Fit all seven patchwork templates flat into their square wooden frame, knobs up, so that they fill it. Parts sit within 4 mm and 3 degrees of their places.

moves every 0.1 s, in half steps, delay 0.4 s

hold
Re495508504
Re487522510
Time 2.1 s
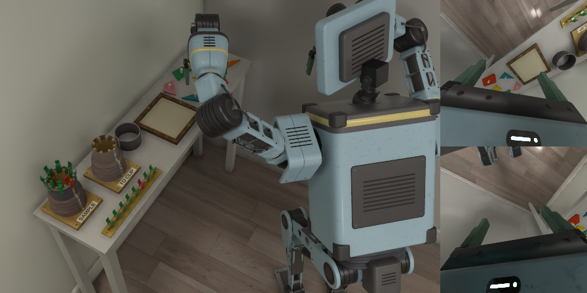C551 R604751545499600500403500477110e674724565 L501748525500600501402500478110e511711450

Re482532514
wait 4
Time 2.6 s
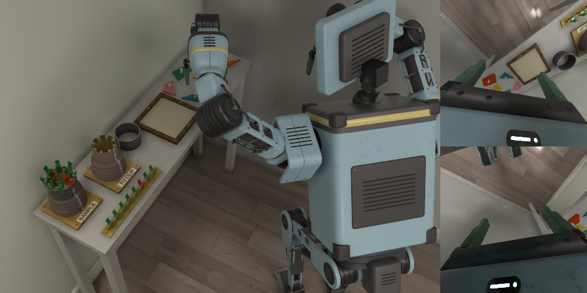C551 R605751545499600500403499477110e673726566 L501748525500600501402500478110e511711450

hold
B500500501
B502502507
B504506517
B505509527
B507512536
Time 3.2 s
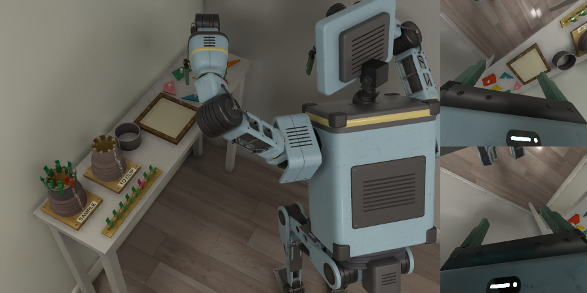C551 R604751545499600500403499477110e672728567 L501748525500600501402500478110e511711450

B509515545
B511518553
B512520560
B512522565
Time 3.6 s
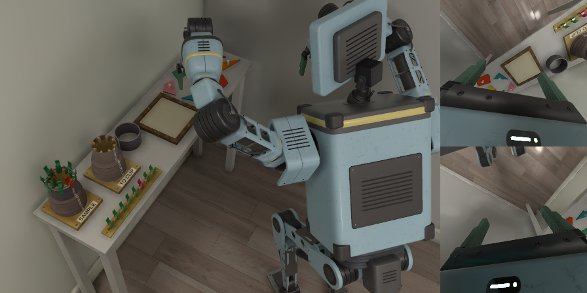C551 R596751544499600500404499472110e664728569 L494748518500600501404500472110e509711445

B513524571
B514526575
B515527577
B515527579
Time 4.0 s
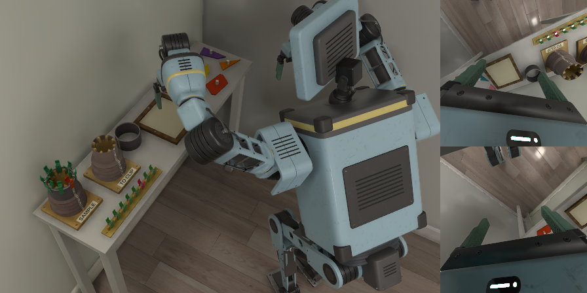C551 R573751539499600500410499456110e638728575 L478748496500600501410501456110e505711428

B515527579
B514526578
B514526576
B514525573
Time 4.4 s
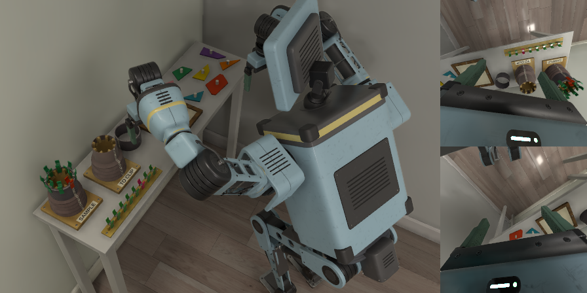C551 R544751525499600500423500436110e599728575 L461748461500600501422501437110e503711402

B513523568
B512521561
B511518555
B509516547
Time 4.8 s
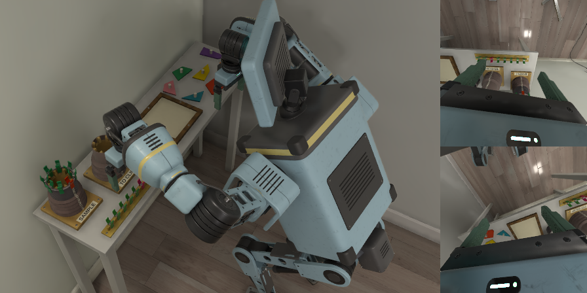C551 R518751504499600500440500420110e560728566 L453748423500600501440501420110e508711375

B507513539
B506510530
B504506521
B502503511
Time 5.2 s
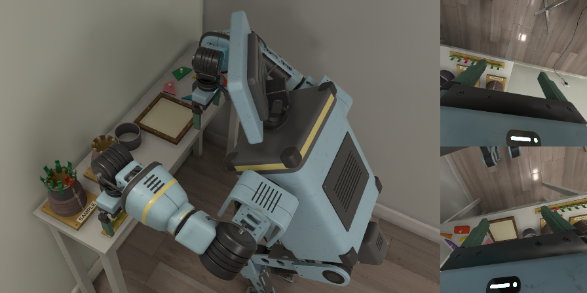C551 R502751485500600500456500410110e530728552 L452748392500600501455501411110e516711354

hold
hold
hold
hold
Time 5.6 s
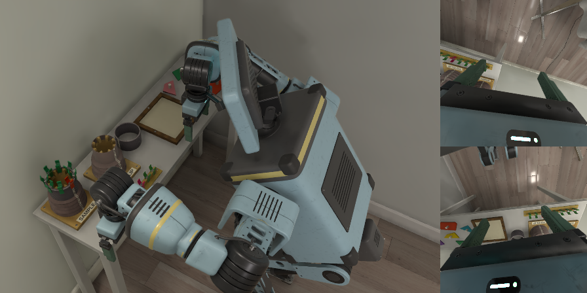C551 R496751475500600500464500407110e517728543 L454748379500600501463501407110e522711345

hold
R499500510500502500460
R499500524500506500460e515490525
R497500548500512500460e528482546
R496498568500518500460e531492560
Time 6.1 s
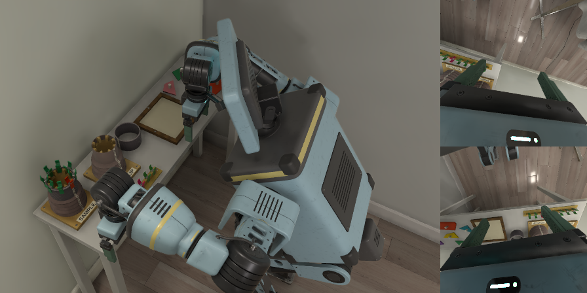C551 R497751475499600500464499407110e516728543 L455748379499600501463500407110e522711344

R495500586500522500460
R495500596500524500466
R495500600500526500500
R495502598500526500500
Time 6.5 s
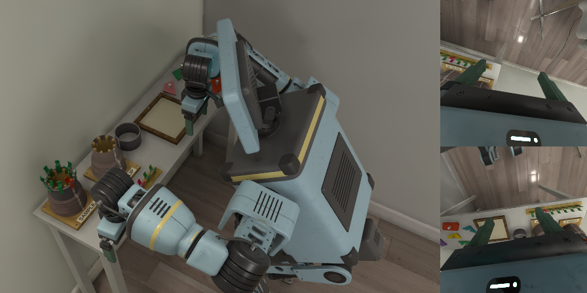C551 R496751480499600500459500409080e519726548 L455748379499600501463501407110e522711344

R495512598500524498500e542520566
R495526600500524498500e557508565
R495544600500526500500e559516565
R497558598502526500500
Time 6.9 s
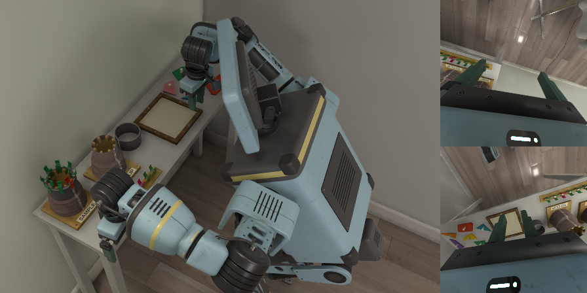C551 R495751501499600499443499418032e526729564 L455748379499600501463501407110e522711344

R495578600502526500500
R493594600500524500500
R495604600500524500500
R497608598500526500500
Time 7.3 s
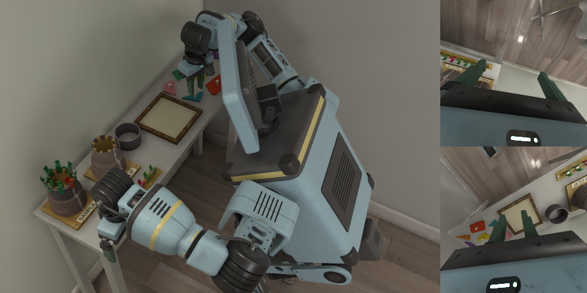C551 R494757522500600499429499430032e538733579 L455748379499600501463501407110e522711344

R497602598500526500500e558552539
R495592596502524500500
R495576588502522500500
R498560576500520500500
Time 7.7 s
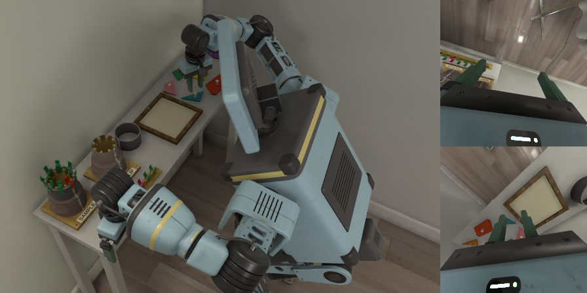C551 R492777545500600499417499445032e548747592 L455748379499600501463501407110e522711344

R497540554500514500500
R498524532502508500500
R499510514
hold
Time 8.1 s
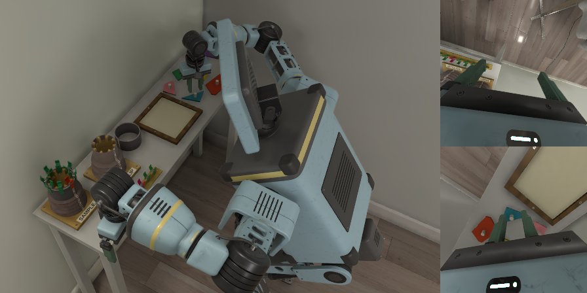C551 R491797565500600499408500462032e559757599 L455748379499600501463501407110e522711344

R500500500500500500500
hold
R500502498
R500512498
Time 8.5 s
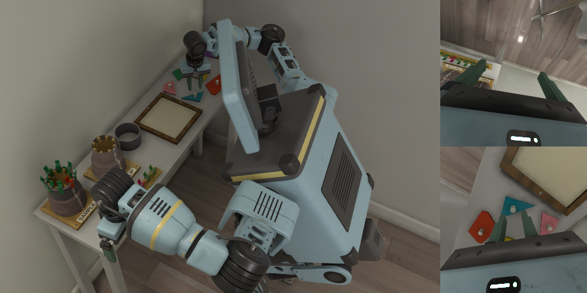C551 R491803574500600500405499468032e562760600 L455748379499600501463501407110e522711344

R502526498
R502536498
R500536498
R500530500
R500520500
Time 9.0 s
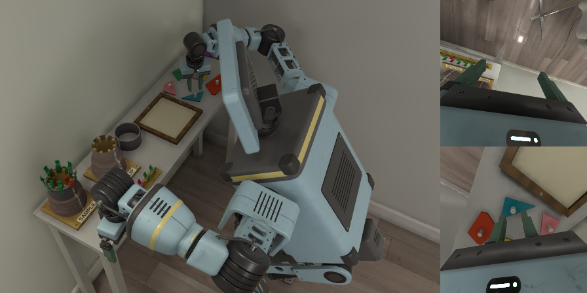C551 R491805573500600500405500468032e562761600 L455748379499600501463500407110e522711344

R500510500
Re502494500
hold
R500500500498500500468
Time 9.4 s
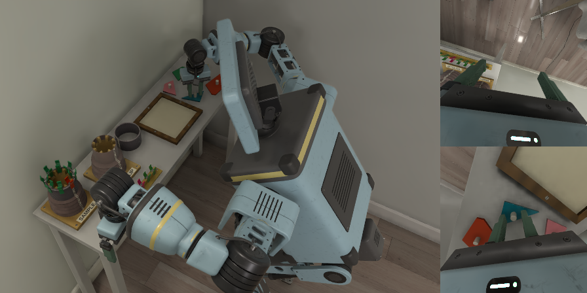C551 R491812573500600500405499469032e563764601 L455748379499600501463500407110e522711344

hold
R500500500500500500500
hold
hold
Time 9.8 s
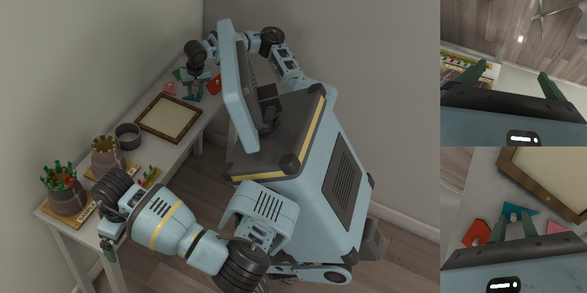C551 R491813573500600500405499468032e563764601 L455748379499600501463500407110e522711344

hold
R500488500
R500474498
R498458496500496500500
R498448494500490500500
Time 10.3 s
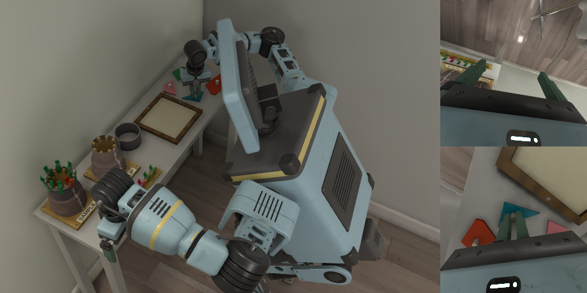C551 R491813573500600499405499469011e563764601 L455748379500600501463500407110e522711344

R497454484500476500500
R493468474500460500500
R490484461500442500500e474490491
R489496451500430500500e474492491
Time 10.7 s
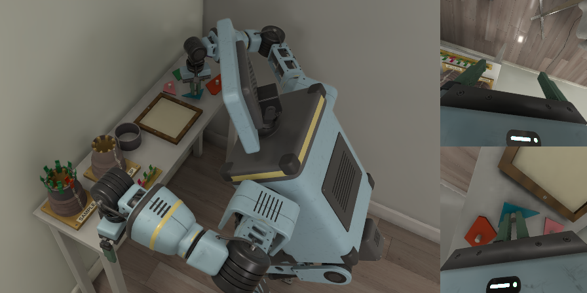C551 R491808573500600499406499467011e563762600 L455748379499600501463500407110e522711344

R489500447500424500500e469498488
R489500447500424500500e467496486
R489500447498424500500
R489500449498426500500
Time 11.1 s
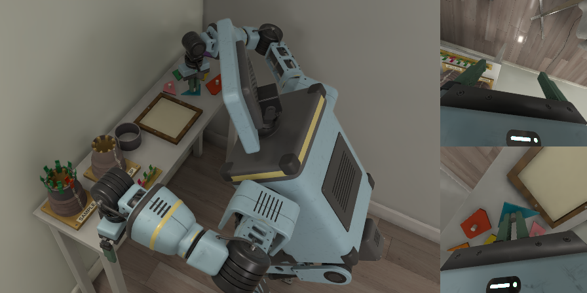C551 R490800567500600499419499441011e559759599 L455748379499600501463500407110e522711344

R490506455500436500500
R492510466500450500500
R495522480500468500500
R498532492500484500500
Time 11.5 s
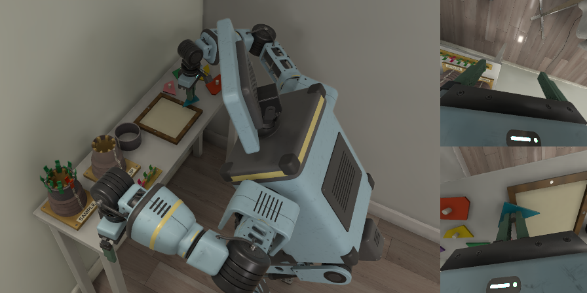C551 R487800556500600499465499406011e552758596 L455748379499600501463500407110e522711344

R500530496
R500520498
R500512500
hold
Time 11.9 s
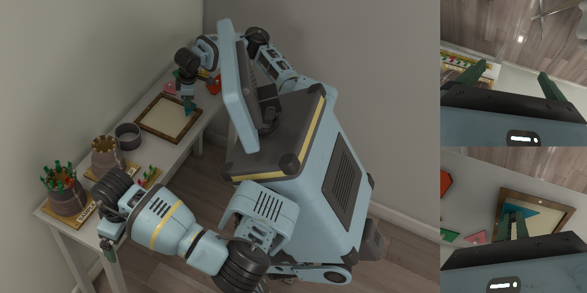C551 R486803548500600500503500400011e547760594 L455748379500600501463500407110e522711344

hold
hold
R500504500500498502500
R500508500
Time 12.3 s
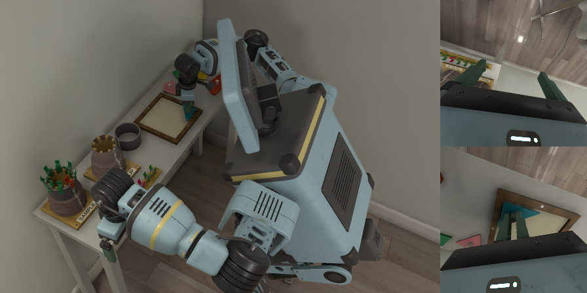C551 R485808547500600500506500400011e547763594 L455748379499600501463500407110e522711344

R500510500
R500510502e504496502
R502508502
R504506500
R504506500
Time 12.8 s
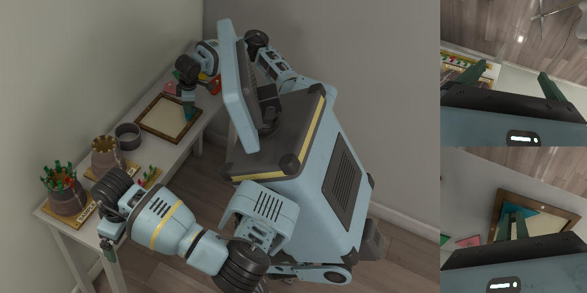C551 R486809547499600499507499400011e547763594 L455748379499600501463500407110e522711344

hold
hold
R502500502500500500521
hold
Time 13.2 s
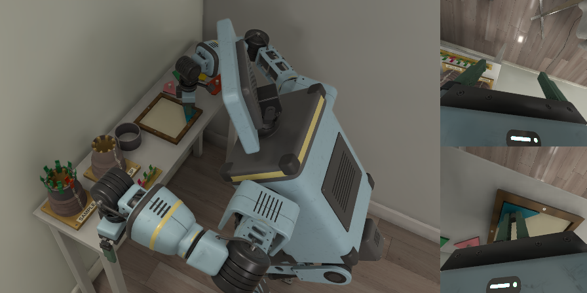C551 R486811547499600499506499400011e548763594 L455748379499600501463500407110e522711344

R500500500
hold
hold
R500490500
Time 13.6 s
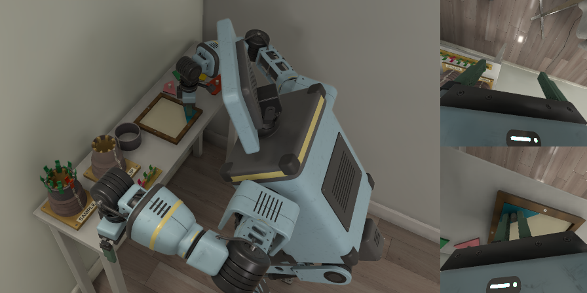C551 R486811548499600499506499400024e548763595 L455748379499600501463500407110e522711344

R500478500
R502464506500502500500
R503460516500506500500
R508470538500512500500
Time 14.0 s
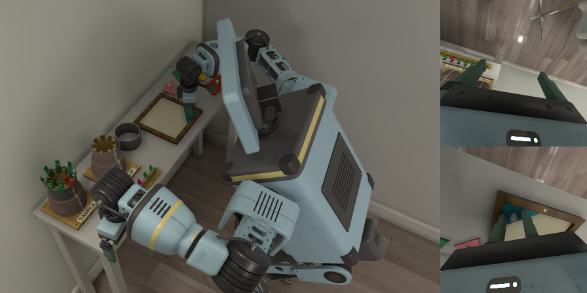C551 R486811548499600499506499400032e548763595 L455748379499600501463500407110e522711344

R513488559500518500500
R516498579500524500500
R519500593500530500500e555500521
R521500599500532500500
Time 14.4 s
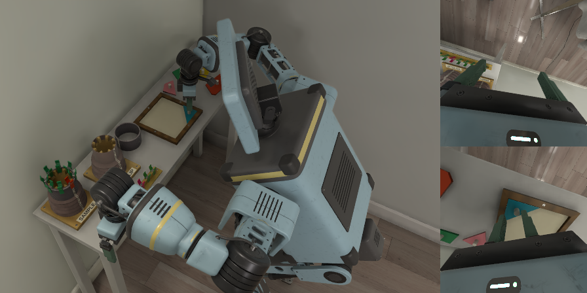C551 R487803550499600500503500400032e549761595 L455748379499600501463500407110e522711344

R521500597500530500500
R521500597500530500500
R519500599502530500500
R521500599502530500500e536498508
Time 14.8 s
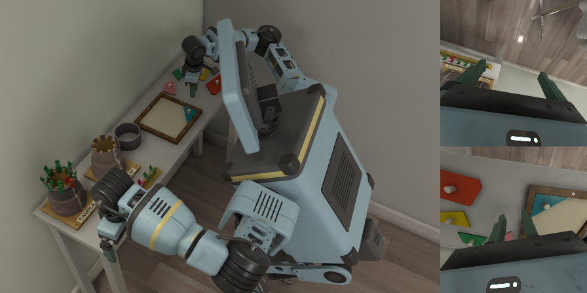C551 R490802569499600499483499401032e559761599 L455748379500600501463501407110e522711344

R521500597500532500500e530496506 Le500498500
R521500597500532500500
R521500599500530500500
R521502599500530498500
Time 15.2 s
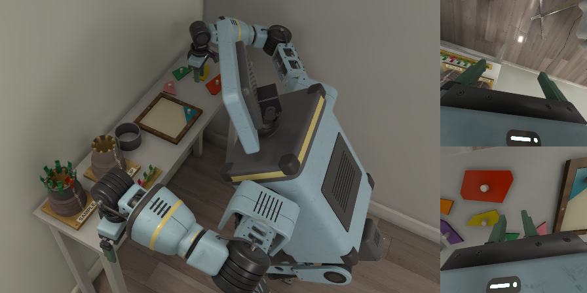C551 R494802590499600500461499408032e569762602 L455748379499600501463500407110e522711344

R519500597502532500500
R519500597502530500500
R519500595502530500500e490492497
R517506585502528500500
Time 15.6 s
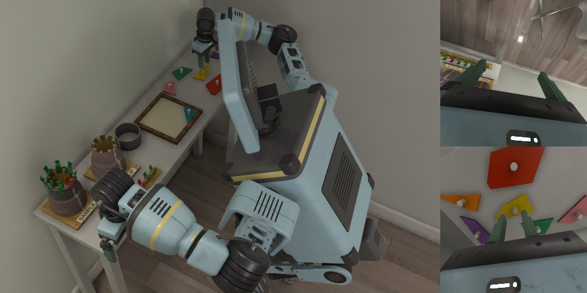C551 R499802613499600499440499420032e574762603 L455748379500600501463500407110e522711344

R514512575502524500500
R509518553500516500500
R504516530500510500500
R501510514502504500500
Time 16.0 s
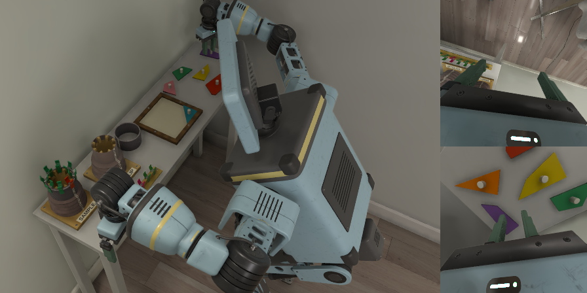C551 R503803634499600499423499436032e573762603 L455748379499600501463500407110e522711344

hold
hold
hold
R500510498
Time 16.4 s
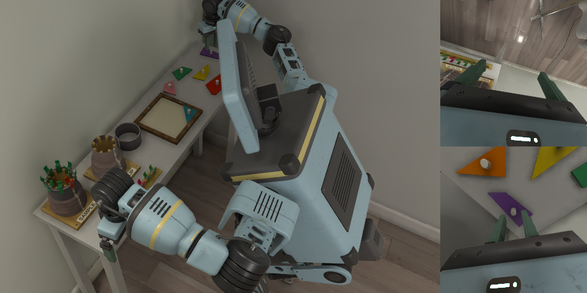C551 R505806644499600499416499445032e569763602 L455748379499600501463500407110e522711344

R500518498
R500524498
R498524500
R500522500
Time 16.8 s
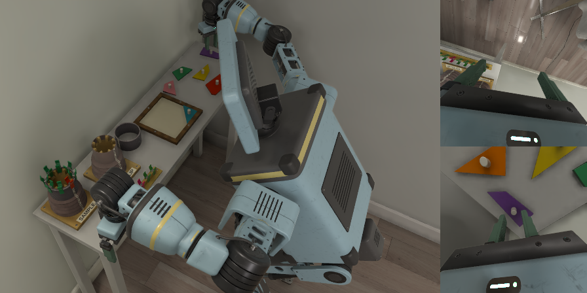C551 R505806644499600500416499445032e569763602 L455748379499600501463500407110e522711345

R500514500
R500506500
hold
R498500500500500500468
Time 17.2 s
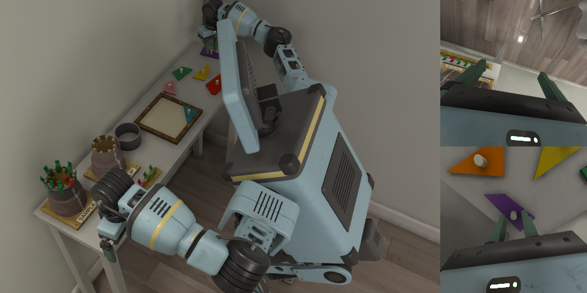C551 R505812644499600500416499445032e570765602 L455748379499600501463500407110e522711345

R500500500
hold
hold
hold
hold
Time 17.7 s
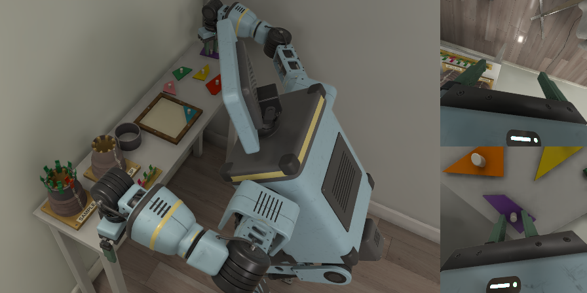C551 R505813644499600500416499445032e570765602 L455748379499600501463500407110e522711345

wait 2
R500490500
R500476498
R498458494500498500500
R495446488500496500500
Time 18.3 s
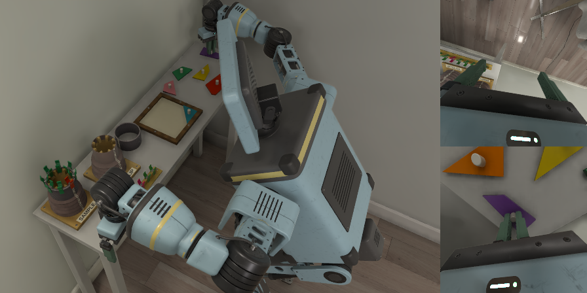C551 R505813644499600500416499445011e570765602 L455748379499600501463500407110e522711345

R492452469500488500500e504478500
R487468449500482500500
R482484427500474500500
R475494410498468500500
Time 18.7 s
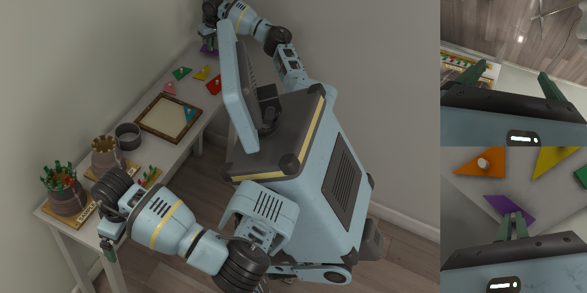C551 R505806643499600500417499444011e570764602 L455748379499600501463500407110e522711345

R473500402498466500500
R471502400498466500500e496498500
R474500398500464500500e494496498
R474498398500464500500e486498497
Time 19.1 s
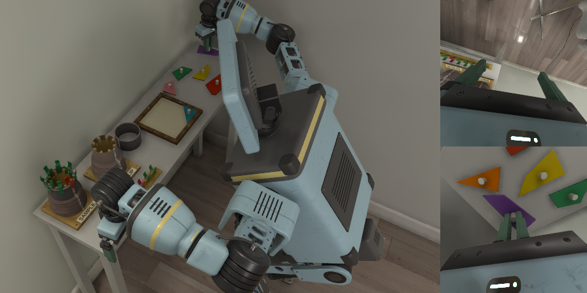C551 R501800630499600501427499431011e572761602 L455748379499600501463500407110e522711345

R472502398498464500500e474496495
R472502398498464500500 Le500504502
R471498400500466500500e466496492
R473500400500466500500
